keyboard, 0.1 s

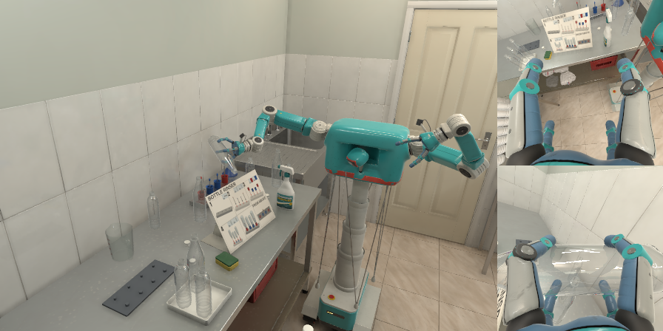R -134 633 1698, -87 2 -48, -44 37 81, 94, tips 0 -53 123, 53 0 123, 0 54 123, -53 0 123. L 674 507 1363, -69 67 28, 6 -34 94, 126, tips 0 73 123, 73 0 123, 0 -73 123, -73 0 123. Base. Camera 1041, 1 39 92, 100 -1 0

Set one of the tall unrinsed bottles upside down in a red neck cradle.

R> a5 w7 i4 j2 x15
